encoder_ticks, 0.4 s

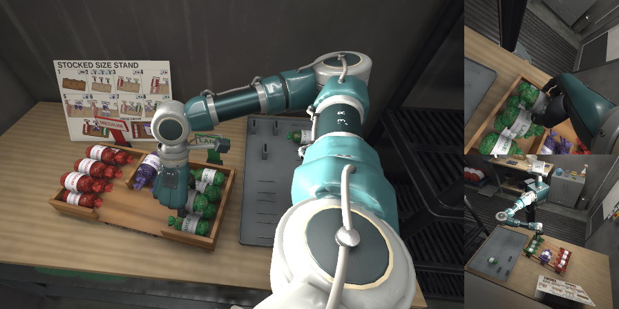R joints 85 77 -97 123 100 -74 -69, 359 -252 972, 12 -29 -95, -35 88 -32, 33, tips 15 14 124, 15 78 125, 6 45 62, -10 43 56, -22 42 51. Torso joints 756. Base. Head -55 48. Camera 98 -70 1476, 38 -55 -75, -82 -57 0
3015,2928,944,3451,3183,1211,1260,33,15,14,124,15,78,125,6,45,62,-10,43,56,-22,42,51,756,0,0,2048,1422,2594

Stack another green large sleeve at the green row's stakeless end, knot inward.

2959,2935,921,3457,3123,1295,1248,18,16,32,122,17,60,122,6,45,62,-10,42,56,-21,41,51,756,0,0,2048,1423,2594
